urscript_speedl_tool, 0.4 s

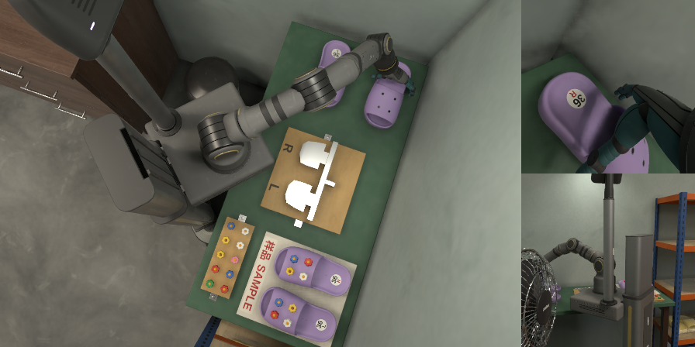R 431 1193 480, -2 100 -5, 91 0 -42, 81, tips 12 -27 93, 18 106 93, 3 107 94. Base. Camera 1236, 0 99 15, 100 0 0

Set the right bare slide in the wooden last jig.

speedl(in_tool([0.001, 0.000, 0.032, 0.01, -0.01, 0.00]), a=5)
rq_move(0)
set_thumb([0.000, 0.000, 0.000])
set_index([0.000, 0.000, 0.000])
set_middle([0.000, 0.000, 0.000])
set_base([0.000, 0.000, 0.000])
